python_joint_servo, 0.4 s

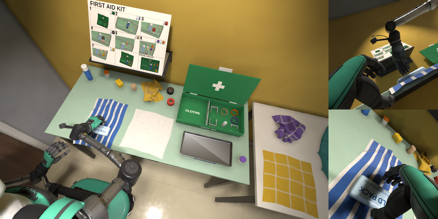R joints 61 25 -77 104 23 -83 75, 495 3 53, 2 1 -100, 100 0 2, 71, tips 15 3 124, 21 90 125, 4 89 126, -13 90 122, -27 89 109. L joints -17 46 -41 100 37 62 -17, 331 131 12, 85 -46 -25, -22 12 -97, 57, tips 15 -11 125, 21 -82 126, 4 -83 125, -13 -83 122, -28 -86 109. Torso joints 270. Base. Camera 195 -456 1019, 48 7 -87, 23 -97 5
right.servo_j([1.065, 0.444, -1.344, 1.808, 0.395, -1.444, 1.301])
right.gripper.move(0.071)
right.move_thumb(0.015, 0.003, 0.124)
right.move_index(0.021, 0.090, 0.125)
right.move_middle(0.004, 0.089, 0.126)
right.move_ring(-0.013, 0.090, 0.122)
right.move_little(-0.027, 0.089, 0.109)
left.servo_j([-0.303, 0.803, -0.718, 1.752, 0.640, 1.078, -0.291])
left.gripper.move(0.057)
left.move_thumb(0.015, -0.011, 0.125)
left.move_index(0.021, -0.082, 0.126)
left.move_middle(0.004, -0.083, 0.125)
left.move_ring(-0.013, -0.083, 0.122)
left.move_little(-0.028, -0.086, 0.109)
torso.move(0.270)
base.move(0.000, 0.000, 0.000)

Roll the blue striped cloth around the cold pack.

right.servo_j([1.072, 0.447, -1.335, 1.819, 0.406, -1.458, 1.294])
right.gripper.move(0.072)
right.move_thumb(0.015, 0.004, 0.124)
right.move_middle(0.004, 0.090, 0.126)
right.move_ring(-0.013, 0.091, 0.122)
right.move_little(-0.028, 0.092, 0.108)
left.gripper.move(0.058)
left.move_thumb(0.015, -0.010, 0.125)
left.move_ring(-0.013, -0.084, 0.122)
